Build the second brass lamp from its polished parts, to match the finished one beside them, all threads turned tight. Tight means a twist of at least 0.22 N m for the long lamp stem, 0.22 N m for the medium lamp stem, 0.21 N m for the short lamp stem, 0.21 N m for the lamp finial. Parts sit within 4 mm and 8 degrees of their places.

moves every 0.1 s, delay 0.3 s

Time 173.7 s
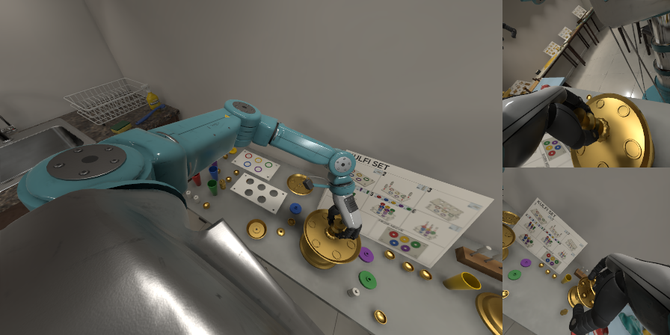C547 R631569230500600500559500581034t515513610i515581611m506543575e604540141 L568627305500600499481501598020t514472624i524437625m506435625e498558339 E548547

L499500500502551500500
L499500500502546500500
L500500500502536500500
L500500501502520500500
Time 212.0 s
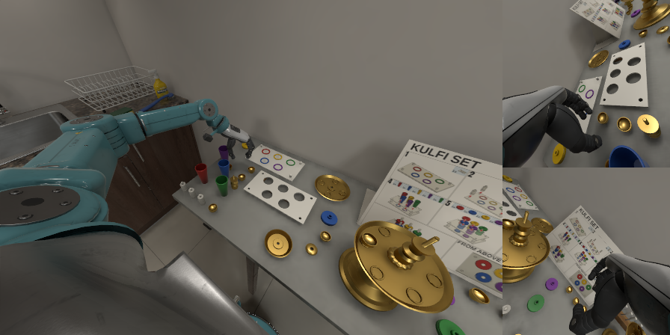C544 R622570245500600500542500591034t515513610i515581611m506543575e612530150 L486611383500600500402500482042t515482625i524425626m507425625e416553329 E536544

L484515498
L492508496
L497503497
hold
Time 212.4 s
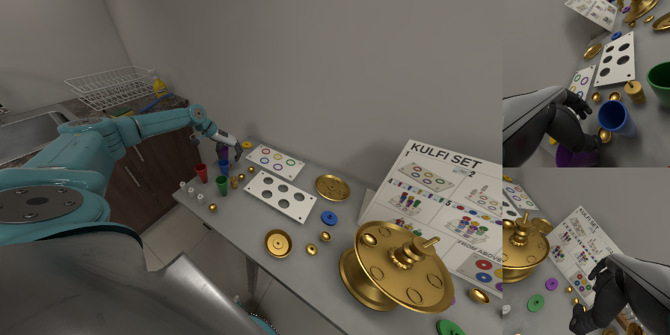C544 R622570245500600500542500591034t515513610i515581611m506543575e612530150 L477618384500600500401500485042t515482625i524425626m507425625e414554327 E536544

hold
hold
L500504500
L500510500
L500516501
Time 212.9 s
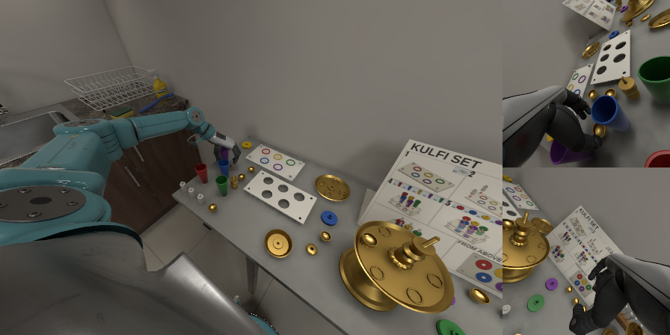C544 R622570245500600500542500591034t515513610i515581611m506543575e612530150 L477619384500600500401500485042t515482625i524425626m507425625e413554327 E536544

L500519501
L501517500
L500511500
L500505500
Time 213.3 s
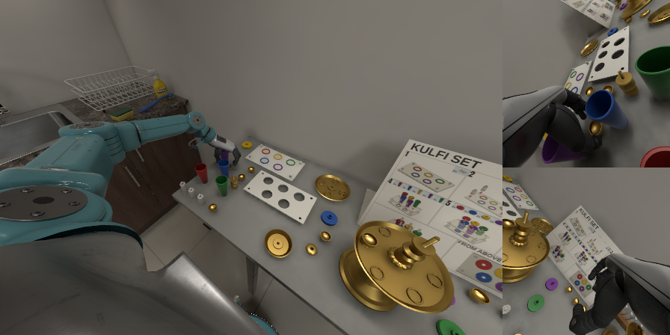C544 R622570245500600500542500591034t515513610i515581611m506543575e612530150 L477625384500600500401500485042t515482625i524425626m507425625e415557327 E536544

hold
hold
Lt501497500i500504500m500503500
Lt501494500i500507500m500505500
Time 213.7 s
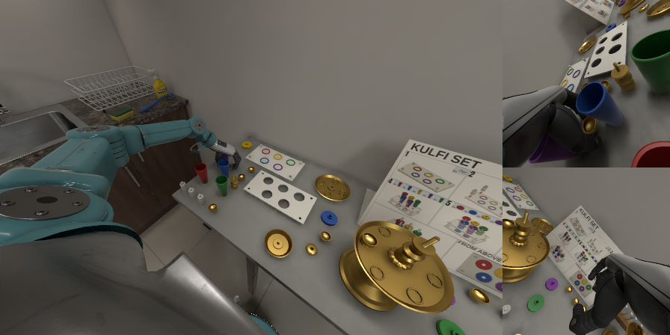C544 R622570245500600500542500591034t515513610i515581611m506543575e612530150 L477628384500600500401500485042t515482625i524425626m507425625e415558327 E536544

Lm500505500
Lt500495500i499507500m500505500
Lt500496500i500507500m500505500
Lt500496500i500507500m500505500
Lt499500500i500502499m500505500
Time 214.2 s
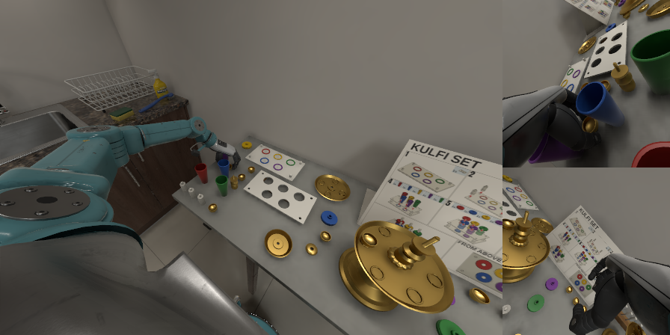C544 R622570245500600500542500591034t515513610i515581611m506543575e612530150 L477628384500600500401500485030t516476625i524432626m507430625e415558327 E536544

Lm500505500
Lt500495499i499504499m500501499
Lt501490498i499506499m499501499
Lt501489498
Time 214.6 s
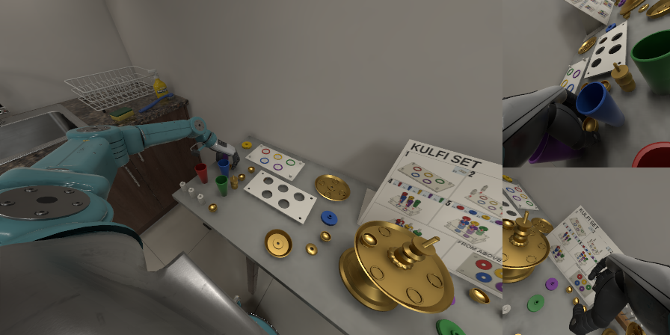C544 R622570245500600500542500591034t515513610i515581611m506543575e612530150 L477628384500600500401500485026t515477625i524436625m507435626e415558327 E536544

Lm500503499
L500499500
L500495500i499506499
L500490500
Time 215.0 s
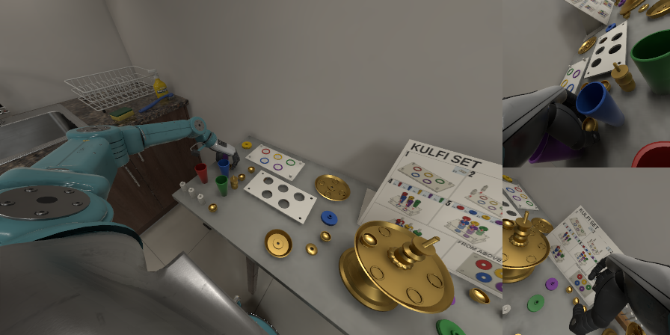C544 R622570245500600500542500591034t515513610i515581611m506543575e612530150 L477628384500600500401500485023t515474625i524437626m506435625e415558327 E536544

L501482500
L503475501500501500500t502490498m499504498
L507470504500502500500
L513469505500504500500
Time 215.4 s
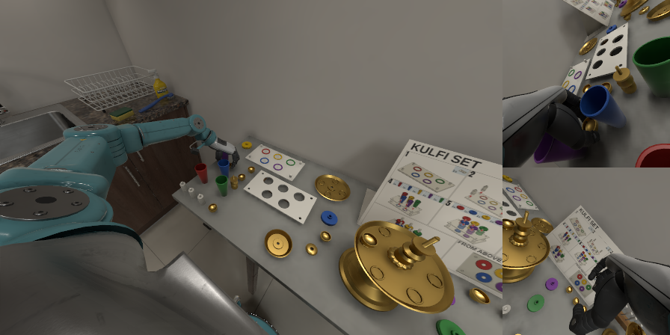C544 R622570245500600500542500591034t515513610i515581611m506543575e612530150 L477624384500600500401500485023t515474625i524437626m507435625e414556327 E536544

L520473500500507500500i499506498
L525477494500508500500
L530480486500509500500t501489497
L532482481500509500500e511495507
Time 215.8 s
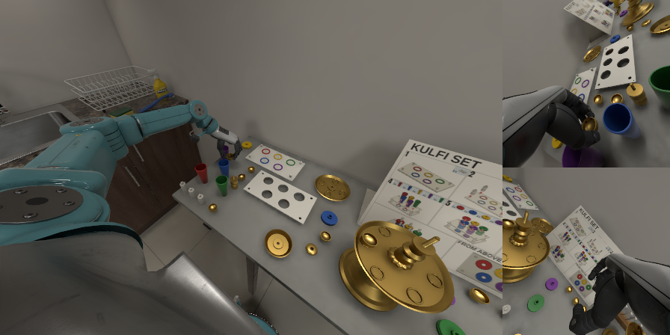C544 R622570245500600500542500591034t515513610i515581611m506543575e612530150 L483610385500600500400500493023t515474625i524438626m506435625e417554329 E536544

L533484477500509500500
L533484476500509500500
L533485475500509500500i499507498
L532486475499509500500t501489498m500504499
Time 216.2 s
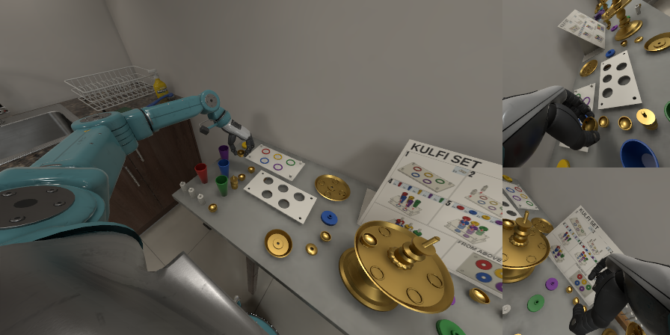C544 R622570245500600500542500591034t515513610i515581611m506543575e612530150 L495603378500600500400500504023t515474624i524437626m506435625e421552332 E536544

L533485474499509500500
L532485474500509500500
L532485475500509499500e520496507
L532486475500509499500
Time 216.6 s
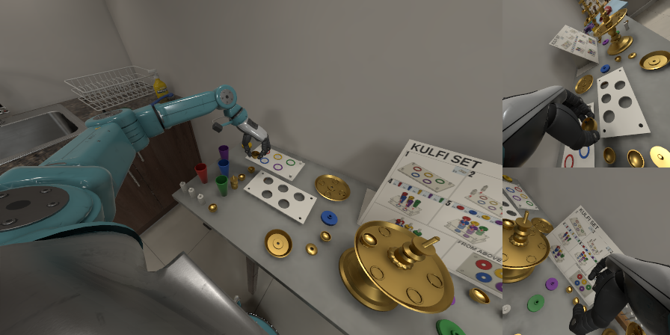C544 R622570245500600500542500591034t515513610i515581611m506543575e612530150 L511596365499600500402499519022t515473624i524439626m506435625e428552335 E536544

L533486474500509500500
L532487473500509500500
L531488472500509500500
L529489470500509500500
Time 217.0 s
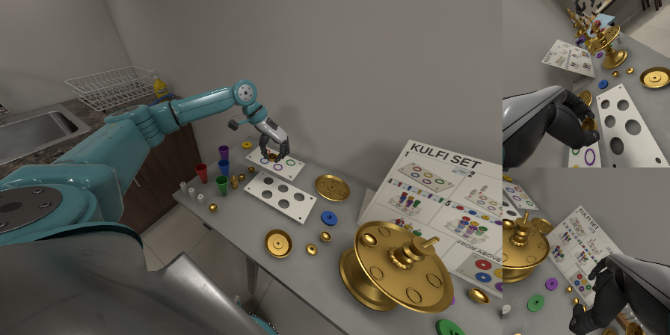C544 R622570245500600500542500591034t515513610i515581611m506543575e612530150 L525590354500600500405500533022t515473624i524439626m506435625e437551338 E536544

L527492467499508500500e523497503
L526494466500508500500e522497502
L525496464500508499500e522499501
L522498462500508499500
